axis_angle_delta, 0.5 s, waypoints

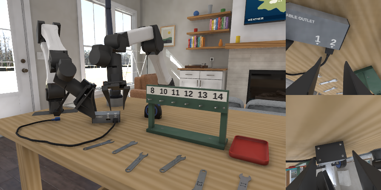R 265 -135 33, 9 77 -63, -99 13 2, 74. L 326 -48 66, 28 -1 -96, 15 99 4, 46. Camera 1012 -165 236, -94 30 -17, 31 95 0

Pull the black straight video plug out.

right position: 0.6 0.6 -0.6; rotation: 0.24 -0.29 -0.92 0.6; gripper: 4.5
left position: 0.7 -0.1 -1.5; rotation: -0.53 0.56 -0.64 1.6; gripper: 4.1
